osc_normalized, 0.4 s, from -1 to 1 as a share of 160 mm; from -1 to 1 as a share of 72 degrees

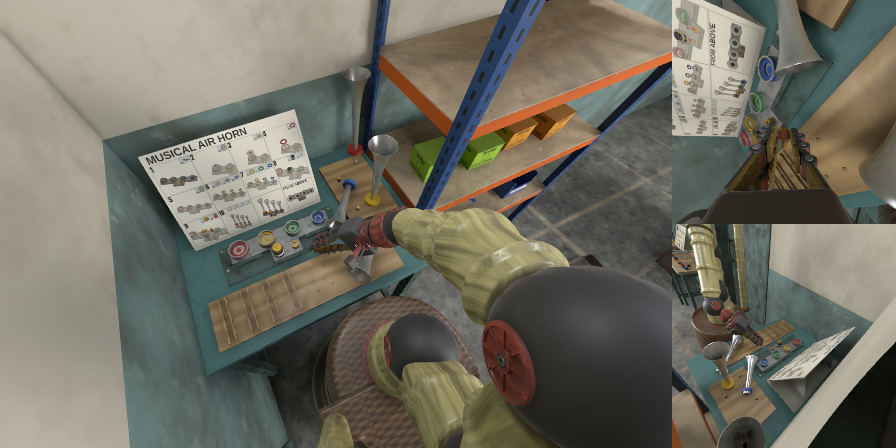R 368 71 74, 43 53 -73, -57 -46 -68, 19. Camera 34 165 775, 47 -20 -86, -39 -92 0

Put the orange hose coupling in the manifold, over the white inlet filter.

[0.103, 0.098, 0.009, 0.257, 0.205, -0.230, 0.85]
